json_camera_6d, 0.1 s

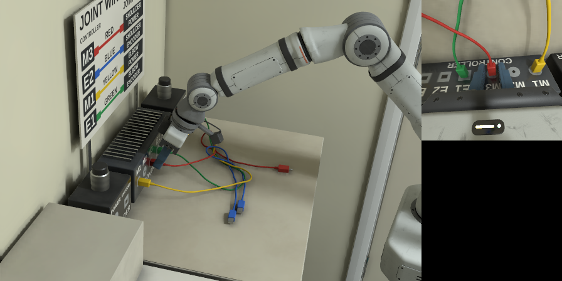R -124 48 1516, -47 71 52, -22 48 -85, 25. Camera 868, 6 -86 -50
{"arm": {"position": [-0.124, 0.048, 1.516], "rotation": [0.853, 0.517, 0.068, -0.222, 0.477, -0.850], "gripper": 0.025}}

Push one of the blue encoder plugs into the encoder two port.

{"arm": {"position": [-0.113, 0.035, 1.505], "rotation": [0.859, 0.506, 0.078, -0.205, 0.479, -0.854], "gripper": 0.036}}
